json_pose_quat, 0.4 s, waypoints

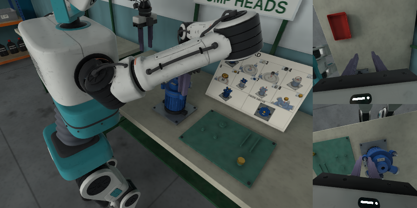R 416 -157 155, 0 0 -100, 20 98 0, 21. L 488 215 219, 0 0 -100, 99 12 0, 52. Base. Camera -101 -614 625, 49 61 -63, 78 -62 1
{"right": {"position": [0.416, -0.157, 0.155], "rotation": [0.002, 0.102, 0.995, 0.001], "gripper": 0.021}, "left": {"position": [0.488, 0.215, 0.219], "rotation": [0.002, 0.665, 0.747, 0.000], "gripper": 0.052}, "base": [0.000, 0.000, 0.000]}

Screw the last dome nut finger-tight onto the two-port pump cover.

{"right": {"rotation": [0.001, -0.361, 0.932, 0.001]}, "left": {"position": [0.488, 0.216, 0.219]}}
